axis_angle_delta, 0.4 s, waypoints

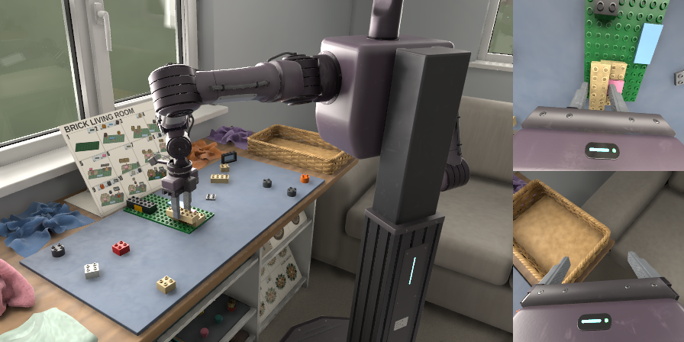R 450 -314 157, 65 -18 -74, -26 -96 1, 110. L 292 455 57, 0 0 -100, 56 -83 0, 39. Base. Camera -782 768 683, 81 -42 -41, -45 -89 3

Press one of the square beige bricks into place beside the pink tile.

right position: 0.0 0.0 0.0
left position: -0.7 0.5 2.8; rotation: 0.56 -0.29 -0.78 0.7; gripper: 4.9
base: 0.0 0.0 0.0
